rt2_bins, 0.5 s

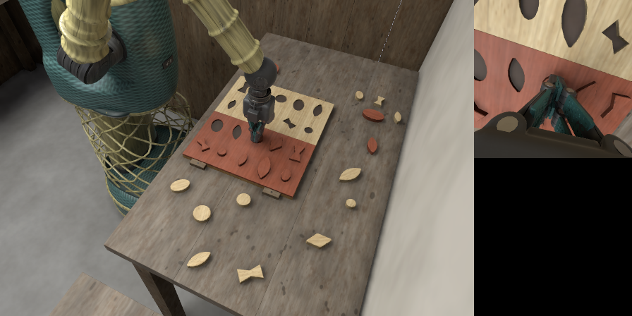R 615 -123 43, 1 0 -100, 100 5 1, 0. Base. Camera 906 -813 852, -29 55 -78, 88 47 0

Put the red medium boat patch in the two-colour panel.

0 167 146 147 128 128 136 159 128 128 128
